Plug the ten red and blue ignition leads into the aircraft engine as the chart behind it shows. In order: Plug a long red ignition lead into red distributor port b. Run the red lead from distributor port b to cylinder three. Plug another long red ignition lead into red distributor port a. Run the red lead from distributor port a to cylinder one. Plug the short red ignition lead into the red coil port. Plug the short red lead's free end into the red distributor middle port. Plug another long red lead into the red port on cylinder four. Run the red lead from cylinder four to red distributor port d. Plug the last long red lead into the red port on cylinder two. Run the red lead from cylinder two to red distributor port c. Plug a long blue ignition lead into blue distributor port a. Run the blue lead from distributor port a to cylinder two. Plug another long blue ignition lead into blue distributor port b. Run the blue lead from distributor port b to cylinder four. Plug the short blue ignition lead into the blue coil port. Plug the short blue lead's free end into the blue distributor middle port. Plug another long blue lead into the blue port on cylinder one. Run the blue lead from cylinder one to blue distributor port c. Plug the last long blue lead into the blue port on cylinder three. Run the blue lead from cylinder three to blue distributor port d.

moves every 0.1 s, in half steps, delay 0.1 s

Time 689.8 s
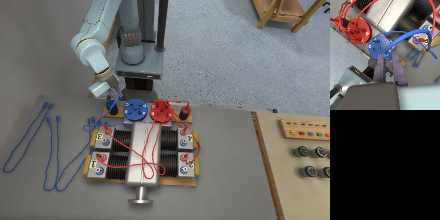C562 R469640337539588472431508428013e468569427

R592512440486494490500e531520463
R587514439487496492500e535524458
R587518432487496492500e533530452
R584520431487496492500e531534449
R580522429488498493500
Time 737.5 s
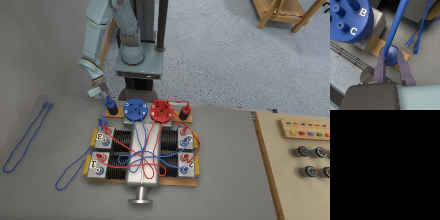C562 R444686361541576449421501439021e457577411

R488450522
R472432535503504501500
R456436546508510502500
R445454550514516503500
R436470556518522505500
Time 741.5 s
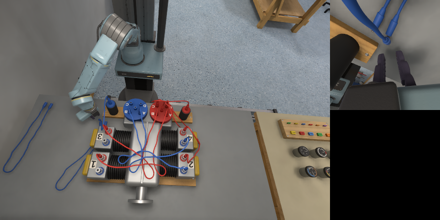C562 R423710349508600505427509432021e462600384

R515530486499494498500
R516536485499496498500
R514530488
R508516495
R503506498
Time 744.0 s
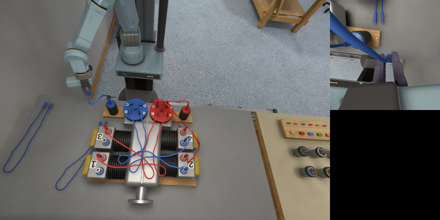C562 R422674363504594466404494474013e462572420

R557468525480530499500
R561472520480530499500
R565476512482528498500
R554484503484522498500
R536490496490512499500
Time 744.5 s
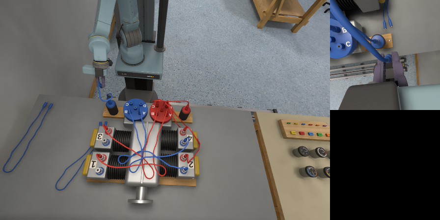C562 R438666368493586450400494503013e464564445

R529494493494510499500
R528494496494510499500
R528496496494508499500
R527496494494508499500
R541496485493512500500
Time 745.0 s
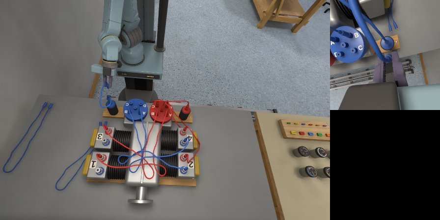C562 R446665367489583445401495512013e465563450

R569498467488518500500
R591500453486520500500
R597502447486522500500
R590506448486520497500
R585514452487518499500
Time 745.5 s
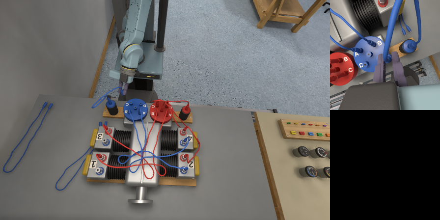C562 R466665357479577439405497530013e488567445

R568528461490512499500
R541544475494506499500
R515542486
R504522495
hold
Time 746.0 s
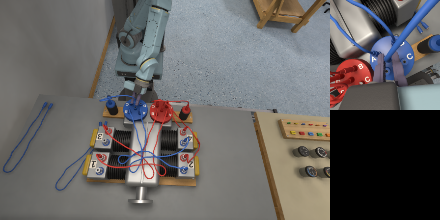C562 R478674349475573437407501538013e504576436

hold
hold
hold
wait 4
R497508499508500497500
R497514499514500496500
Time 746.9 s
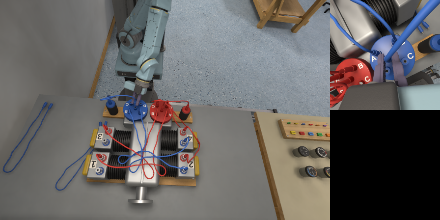C562 R479674349475573437407501537013e503575435

R499516498512500497500
R500516500
R498514501
R498512501
R501512502
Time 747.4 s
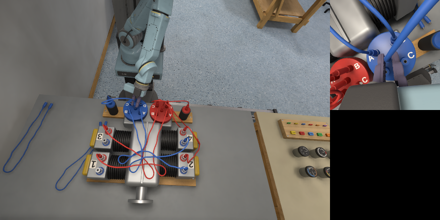C562 R478678349477578443407500538013e504577432

R500510500
R500508500
hold
hold
R500510500
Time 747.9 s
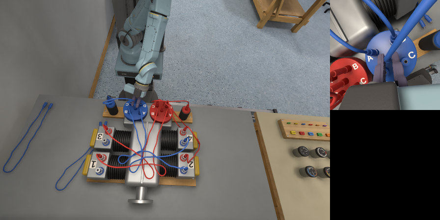C562 R478679350476578442407500538013e502577430

R499514498
R499516498
R499518498
hold
hold
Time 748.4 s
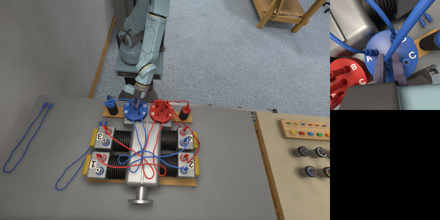C562 R478681350477578442407500537013e501577428

R500504500
R500498500
R500496500
hold
hold
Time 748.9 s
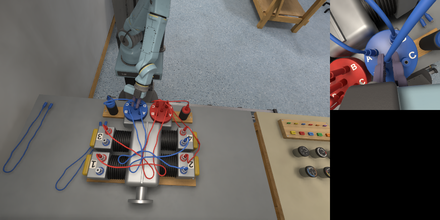C562 R478681350477579443407500538013e502577429

R500496500498500501510
R500496500498500501508
hold
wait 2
R503502501
R506498501
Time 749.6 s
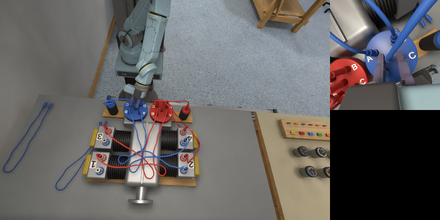C562 R478680349476578442407500538021e502577429

R507480507
R508462516
R510452522502500499500
R507442522
R505432526503500501500
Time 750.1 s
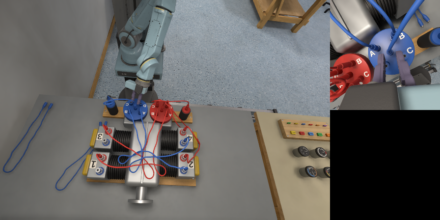C562 R480673352477579443407500538021e510578439

R501426528503498501500
R495414532506496501500
R486406533509494499500
R475404531511492498500
R459412525515490497500
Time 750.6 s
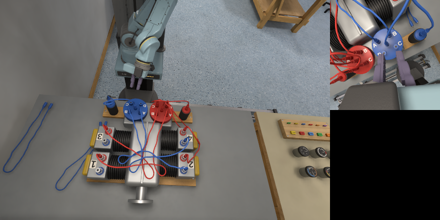C562 R480651361479581445406499535021e517579459

R434432512521488499500
R415450501523484499500
R404474488524482496500
R408492483524484496500
R425504484518488498500
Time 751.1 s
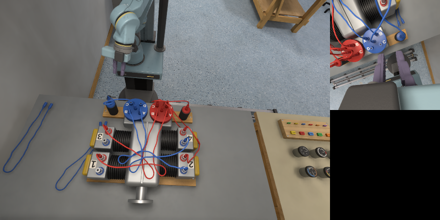C562 R462635363487590459402496521021e497569458

R449512488513490498500
R462514489511492498500
R459514488509494499500e473500463
R459520488509494499500e498508453
R466530489510492501500e514516441
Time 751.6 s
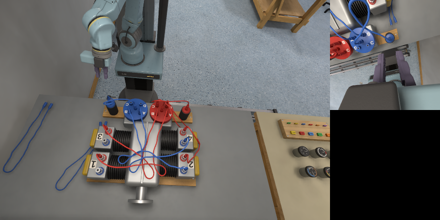C562 R446637359492595470401496512021e480565447

R466538484512492500500e520522432
R466540484511492498500e513522432
R466550484511492498500e502524430
R461568480511492498500e494530418
R463584476512492500500
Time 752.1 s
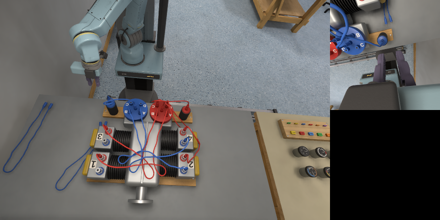C562 R437648355495598480400496504021e483571429

R468594476512490500500
R474596479511492498500
R476602478511492498500e485554414
R479600478510492501500e488560419
R480600477510494501500e483562423
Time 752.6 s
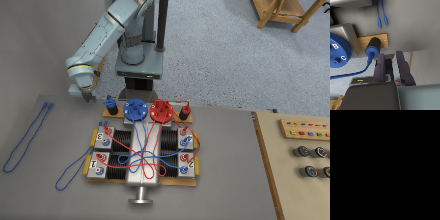C562 R428674349499600491400498495021e479583404

R480600477509494499500e478564426
R482596480509494499500e481564434
R492590484507494500500e486560445
R505578490e495548460
R514562496500498500500
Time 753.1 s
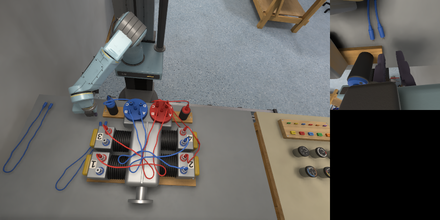C562 R424700343500600500401500489021e474600385

R521554499
R518544498
R509522499
hold
hold
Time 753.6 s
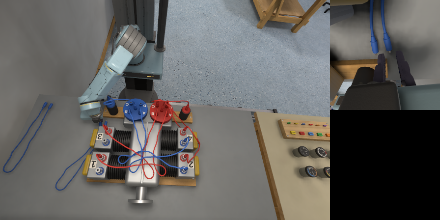C562 R428713343500600500401500488021e475607380

hold
R502518496500496500500
R503538493500492500500
R501542494
R499532498
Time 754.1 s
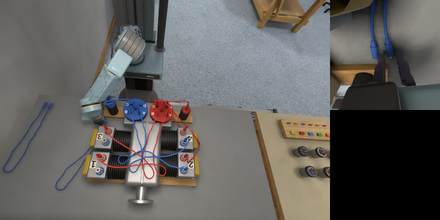C562 R428719342500600500401500484021e474609379

R500516500
hold
hold
R500502500500500500479
hold
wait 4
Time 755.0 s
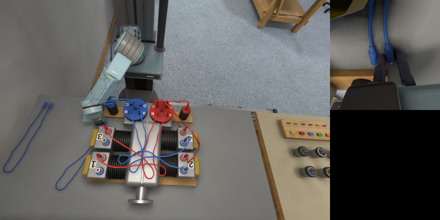C562 R428721342500600500401500484020e473612377

hold
hold
R486494500500506500500e499504498
R462480501500514500500e489500498
R444476503500520500500
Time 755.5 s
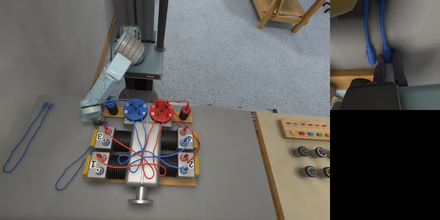C562 R426720342500600500401500487013e473612377

R437486503500526500500
R443504501500528500500
R451518501500524500500
R465520501500516500500
R486512500
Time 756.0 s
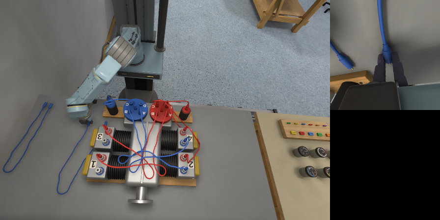C562 R411720342500600500400500510013e465615374

hold
R500500500
hold
R500498500509500499510
R502498499522500497505
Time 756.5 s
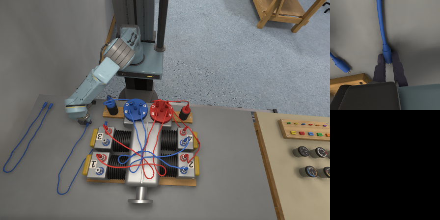C562 R410721342500600501401500511013e464617374

R502498496533500495500
R502498496537500495500
R501498497538500497500e496554479
R501500497538500497500
R499500498537500495500
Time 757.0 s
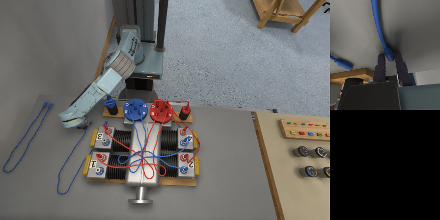C562 R411720341503595532401500511018e464627369

R499498498536500496500
R501498497537500495500
R501502494537500495500
R498504497528500496500
R500502500513500498500
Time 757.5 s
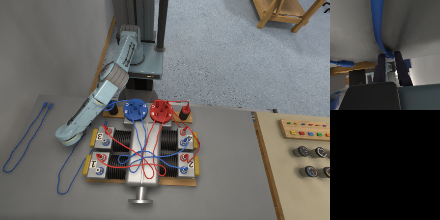C562 R410720340506579562401499511018e456642365

hold
hold
hold
R500500500499500498482
hold
hold
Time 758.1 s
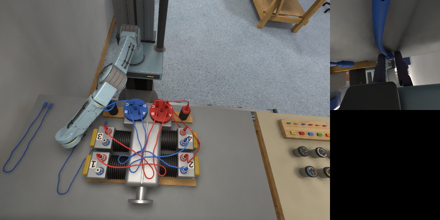C562 R410720341507577564401500511016e454645364

hold
hold
hold
R500482500
R500444500
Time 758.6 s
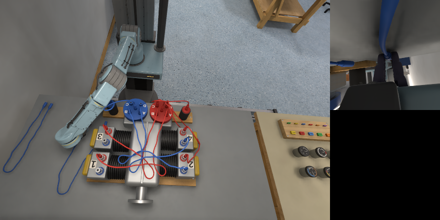C562 R411720341507577564401500511012e454645364

R504416499496498498500e513442513
R507406500490494495500e520426520
R512408500481490493500
R514414500475486490500
R519422500471482488500
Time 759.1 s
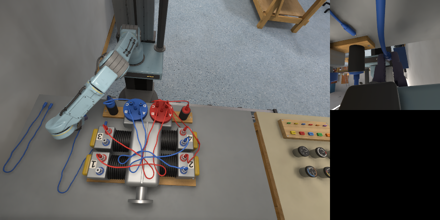C562 R412697340507583556400505505012e457628369

R518424498470482486500
R518426495470484486500
R520434487471484488500e511434543
R522442479471484488500e510448537
R524450470470482486500
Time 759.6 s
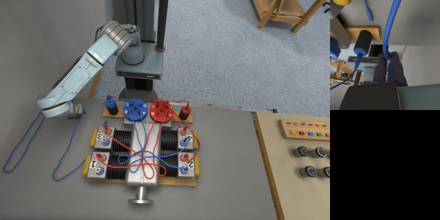C562 R418678338511594532402516486012e461605381

R524456463470482486500
R524462456471484488500
R527468449468484487500
R527474446470484486500
R528476441470484486500
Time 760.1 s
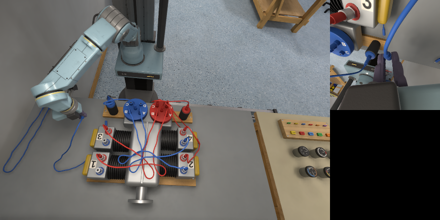C562 R425667327519598507409521465012e460596388

R528480434468484487500
R529484431468484487500
R530488428470482486500e487516487
R529490427471484488500e486522483
R531492423468484487500e482526480
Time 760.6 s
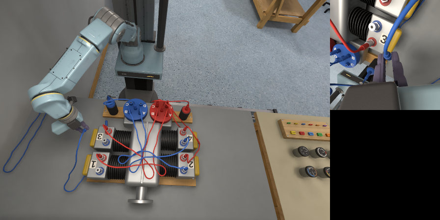C562 R433663309532593484419519445012e456597387

R531492423468484487500e480530480
R531494423470484486500e476536475
R532494424470484486500e475538473
R531492423468484487500e474544471
R530496425470484486500e475554469
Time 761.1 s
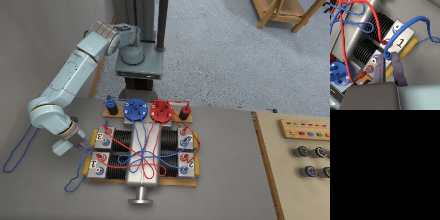C562 R441660288547581465430510429012e450606381

R530506425470484486500
R525524439476486489500
R513544465486492493500
R504544488
R501524497
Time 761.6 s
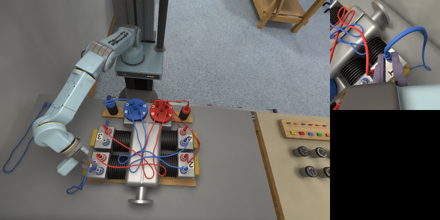C562 R447666274558569456440501420012e444621373

hold
hold
hold
hold
hold
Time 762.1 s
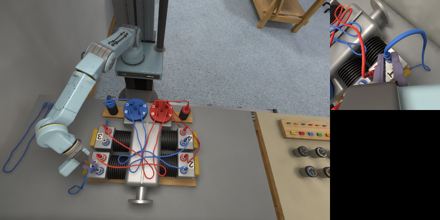C562 R448667274558569456439501421012e444622373

R500506500497500495500
R502512499496500491500
R500518500497500492500
R503520501
R500518500
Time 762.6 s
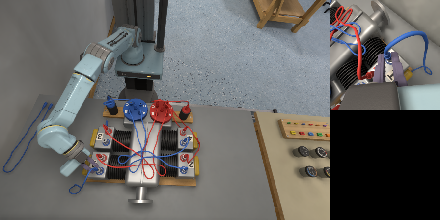C562 R448670274561565455439502421012e443623373

R500516500
R500518500
R500520500
R500522500
R500524500
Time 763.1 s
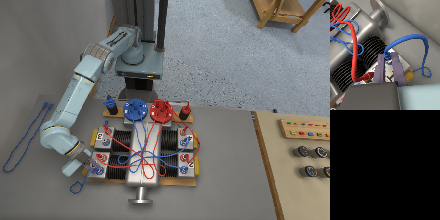C562 R448673274562564454439501421012e443623372

hold
hold
R500508500
R500502500
R500500500
